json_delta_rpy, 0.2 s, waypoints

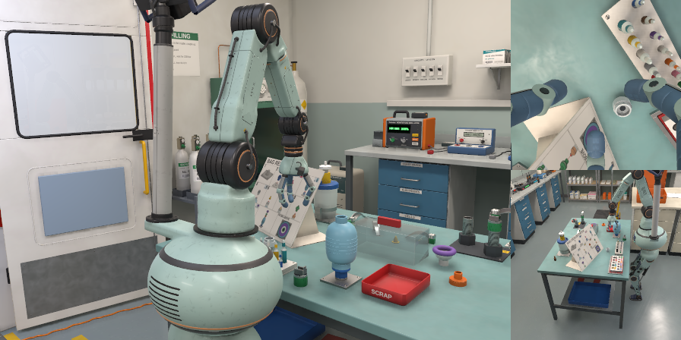R 332 68 983, 0 1 -100, -40 92 1, 57, tips 0 -37 146, 32 18 147, -31 18 146. Base. Camera -758 -821 1342, 71 69 -18, 69 -72 -3

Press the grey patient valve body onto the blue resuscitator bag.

{"arm": {"position": {"x": 6.1, "y": 32.1, "z": -17.0}, "rotation": {"roll": 0.0, "pitch": 0.0, "yaw": 9.0}, "grip": 0.41, "thumb": {"thumb_x": 0.0, "thumb_y": 0.5, "thumb_z": 0.0}, "index": {"index_x": 0.2, "index_y": 0.0, "index_z": 0.0}, "middle": {"middle_x": 0.5, "middle_y": -0.3, "middle_z": -0.1}}, "base": {"forward": 0.1, "left": 0.0, "turn_left": 0.0}}
